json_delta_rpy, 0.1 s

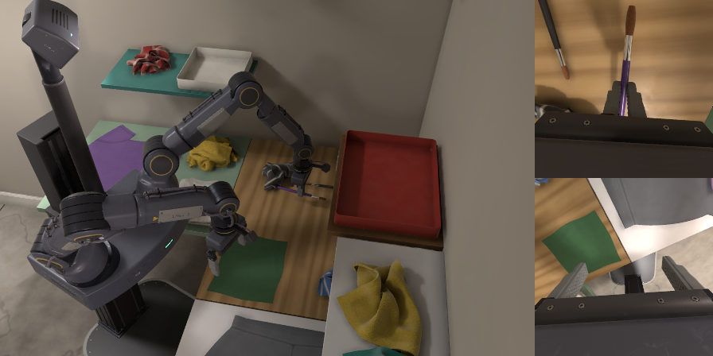R 444 41 1064, 0 0 -100, 0 -100 0, 110. L 370 564 815, 0 0 -100, 21 -98 0, 10. Base. Camera 998 -572 2154, -41 59 -70, 84 55 -2

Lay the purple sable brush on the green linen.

{"left": {"position": {"x": 0.1, "y": -8.5, "z": 2.4}, "rotation": {"roll": 0.0, "pitch": 0.0, "yaw": -3.4}, "grip": 0.07}}
